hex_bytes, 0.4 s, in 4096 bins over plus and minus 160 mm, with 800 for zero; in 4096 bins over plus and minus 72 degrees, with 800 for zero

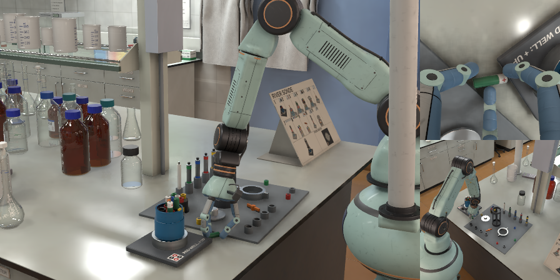R 13 624 1316, -17 95 -26, -98 -15 10, 35, tips 0 -25 147, 21 16 146, -22 12 146. Base. Camera 1446, 0 27 96, 100 -1 0

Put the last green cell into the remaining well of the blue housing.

84377B7F7800800800C248008008008037EC800800800800800800800
